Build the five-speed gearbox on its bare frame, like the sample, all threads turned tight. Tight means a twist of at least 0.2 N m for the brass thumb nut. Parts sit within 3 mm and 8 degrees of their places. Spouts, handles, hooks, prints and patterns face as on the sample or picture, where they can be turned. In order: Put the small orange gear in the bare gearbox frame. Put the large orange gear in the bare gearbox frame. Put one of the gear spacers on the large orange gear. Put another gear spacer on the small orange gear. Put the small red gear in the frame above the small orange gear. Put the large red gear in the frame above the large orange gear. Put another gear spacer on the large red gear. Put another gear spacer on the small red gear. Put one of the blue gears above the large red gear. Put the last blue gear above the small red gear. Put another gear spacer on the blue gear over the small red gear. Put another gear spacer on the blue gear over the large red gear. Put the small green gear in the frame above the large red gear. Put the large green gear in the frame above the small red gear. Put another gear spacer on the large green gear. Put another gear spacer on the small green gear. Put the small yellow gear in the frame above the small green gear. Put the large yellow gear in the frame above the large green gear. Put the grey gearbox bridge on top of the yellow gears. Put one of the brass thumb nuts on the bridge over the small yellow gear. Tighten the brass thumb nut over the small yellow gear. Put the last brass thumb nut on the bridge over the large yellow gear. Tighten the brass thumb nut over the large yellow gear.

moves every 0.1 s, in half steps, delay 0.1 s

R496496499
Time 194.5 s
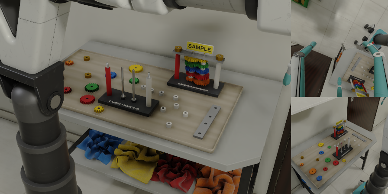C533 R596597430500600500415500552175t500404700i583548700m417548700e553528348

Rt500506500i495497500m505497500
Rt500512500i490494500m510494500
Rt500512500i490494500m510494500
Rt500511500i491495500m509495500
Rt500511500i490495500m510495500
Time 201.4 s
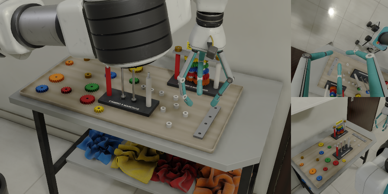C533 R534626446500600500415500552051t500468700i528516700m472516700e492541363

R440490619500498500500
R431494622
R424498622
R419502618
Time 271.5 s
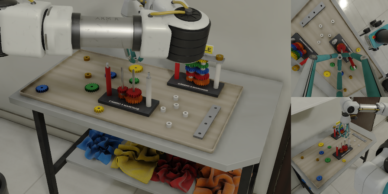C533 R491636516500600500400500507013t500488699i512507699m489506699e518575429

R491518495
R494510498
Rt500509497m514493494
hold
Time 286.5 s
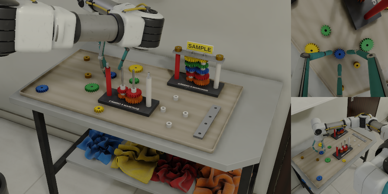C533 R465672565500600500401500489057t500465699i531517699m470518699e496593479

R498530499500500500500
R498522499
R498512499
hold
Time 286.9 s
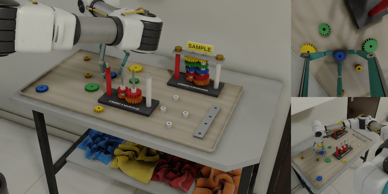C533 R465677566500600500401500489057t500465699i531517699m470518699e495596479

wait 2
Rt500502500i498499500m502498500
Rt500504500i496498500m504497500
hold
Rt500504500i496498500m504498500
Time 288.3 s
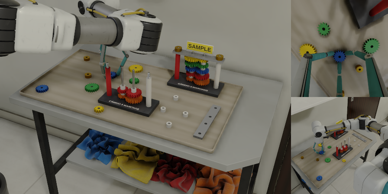C533 R465678566500600500401500489041t500473699i524514699m477513699e495596479

R499468497m513493496
R503438486m513495497
R508414471500502500500m513497497
R519394451500504500500
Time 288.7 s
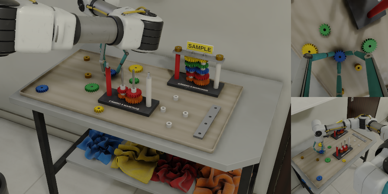C533 R465674565500600500401500488038t500475698i524513699m478511698e496595479

R526388435e548448445
R533388421500504500500e553446431
R539392412e554446423
R543398405498504499500
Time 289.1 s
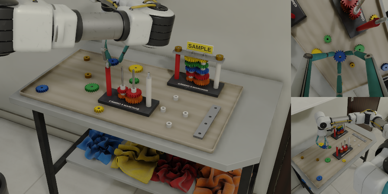C533 R469656556500600501400500490038t500475698i524514699m479511699e504587470

R547404400498504499500
R549414394498504499500
R553424389497504501500t500507499m513497497
R554442385497504501500
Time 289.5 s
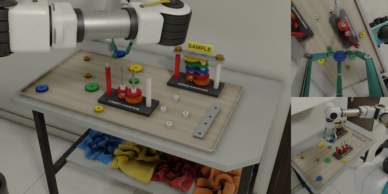C533 R477641540501600501400501493038t500475698i524514699m479512699e512579455

R557460384497504501500
R549490399
R539514418498502499500
R522528448498502499500
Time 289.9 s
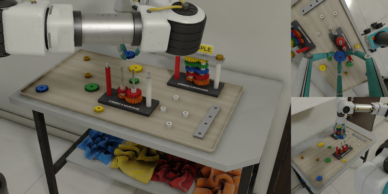C533 R486634522500600501400500495038t500475698i524513700m479512699e517575436

R511530474i485493495m513498497
R503524491
R499516497
hold
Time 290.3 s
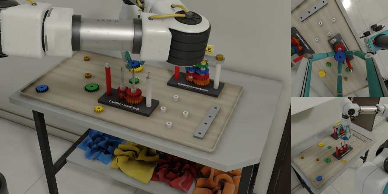C533 R490638515500600500400500495039t500476698i525514699m480513699e518577429

hold
hold
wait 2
R497504501500502500500
R497514501t500505498i483493495
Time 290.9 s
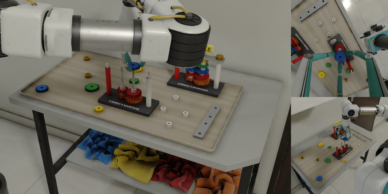C533 R490640515500600500400500496039t500476698i525514699m480513699e518577429

R497520501e500502494
R497526501
R498540499
R498560499
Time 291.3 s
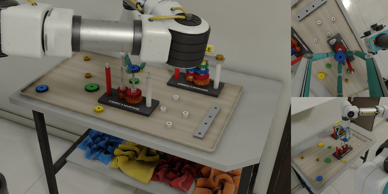C533 R490643515500600500400500496039t500476698i525514699m479513699e517578429

R498576499
R498582499
R498568499
R498546499
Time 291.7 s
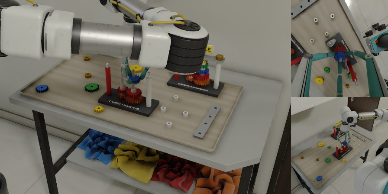C533 R490654515500600499400500496039t500476698i525514699m479513699e517582428

R496524499
hold
Rt501504500i483493495m512497497
hold
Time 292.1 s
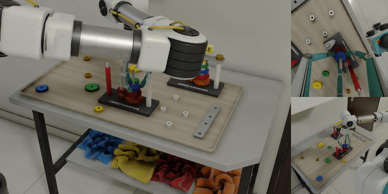C533 R490660515500600500400500496039t500476698i525514699m479513699e517585428

R498498499
hold
hold
Rt501504499i487495497m509498498
R498496499t500501499i496498499m503499499
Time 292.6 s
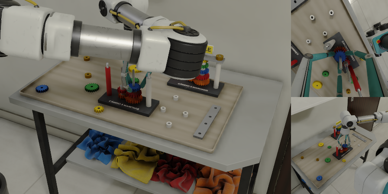C533 R490660515500600500400500496039t500475699i524514699m479513699e517585428

R498484499t500499500i501500500m499500500
R498468499t500499500i501500500m499501500
R497436501t500498500i501501500m499501500
R496406501t500497500i501501500m498502500
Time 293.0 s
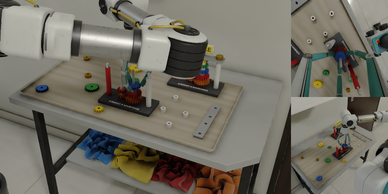C533 R490658515500600500400500496042t500474699i526515699m477513699e517584428

R496386499t500494500i505503500m495504500e506454500
R490380499t500494501m494503500e506452502
R470392502500502500500t500495501i502501500m495502500e503456516
R442410508
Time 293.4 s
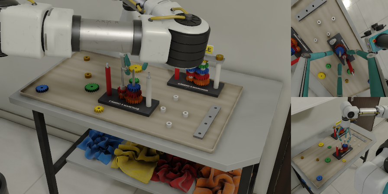C533 R489640516500600500400500497055t500467699i531518699m472517699e517578428

R408440515
R383466521t500499500
R368494527500502500500
R363516531
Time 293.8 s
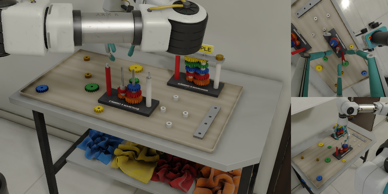C533 R475631518500600500400500497056t500465699i530518699m470517699e517574437

R364536534
R366548534500502500500e468530599
R371558536500504500500e463534597
R376564536
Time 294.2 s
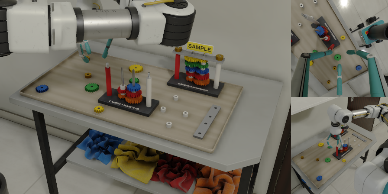C533 R453637524501600500400501499057t500465699i530518699m470517699e513578454

R378570536
R380574537
R382576536502502501500
R382578536
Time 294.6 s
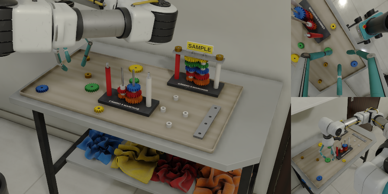C533 R434649530501600500400501500057t500465699i530518699m470517699e504584470

R384580536502502501500
R385580535
R394572531500502500500
R406560527
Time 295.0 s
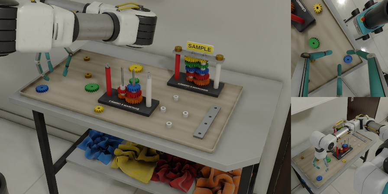C533 R415662536501600500400501501057t500465699i530518699m470517699e492594484

R430544520502502501500
R451530515
R470518507
R482510504
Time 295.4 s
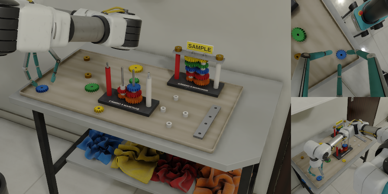C533 R404669540501600500400501502057t500465699i530518699m470517699e482600492

hold
hold
R496500499
hold
hold
